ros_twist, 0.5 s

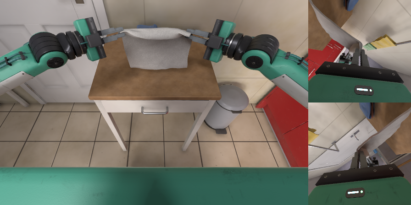R 586 -117 1005, 59 80 -11, -40 18 -90, 5. L 584 111 1012, 58 -81 -10, 41 18 89, 6. Base. Head 0 56. Camera 125 0 1289, 56 0 -83, 0 -100 0

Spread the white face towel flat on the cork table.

right_twist: {linear: {x: -0.047, y: 0.002, z: 0.026}, angular: {x: -0.26, y: -0.58, z: -0.16}}
right_gripper: {position: 0.005}
left_twist: {linear: {x: -0.048, y: -0.002, z: 0.026}, angular: {x: 0.24, y: -0.57, z: 0.17}}
left_gripper: {position: 0.008}
cmd_vel: {linear: {x: 0.000, y: 0.000}, angular: {z: 0.000}}
head: {pan: 0.00, tilt: 0.00}
